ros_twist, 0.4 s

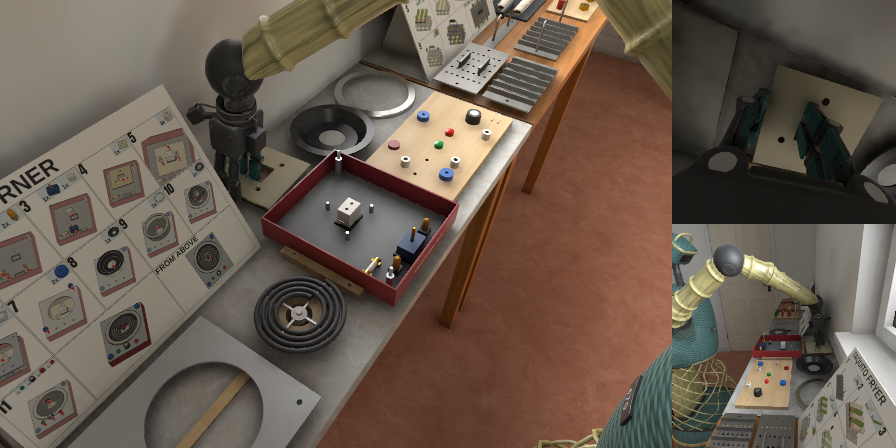R 880 -78 38, 13 1 -99, 7 -100 -1, 46. Camera 355 396 664, 37 -57 -74, -83 -56 1

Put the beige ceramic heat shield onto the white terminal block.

twist: {linear: {x: -0.006, y: 0.000, z: 0.046}, angular: {x: 0.00, y: 0.00, z: 0.00}}
gripper: {position: 0.037}
